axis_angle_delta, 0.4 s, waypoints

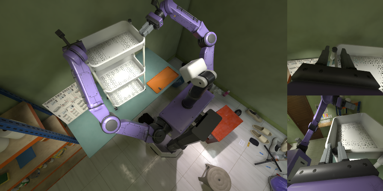R 503 -77 734, 2 95 -30, 100 -2 0, 21. L 674 273 763, 88 -25 -41, -27 -96 0, 38. Base. Camera 10 379 1259, 33 -29 -90, -70 -72 -2

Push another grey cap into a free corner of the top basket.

right position: 0.2 0.0 -0.4; rotation: -0.99 0.12 0.04 1.1; gripper: 3.8
left position: 0.3 -0.1 -0.1; rotation: -0.98 0.20 0.00 0.1
base: 0.0 0.0 0.0
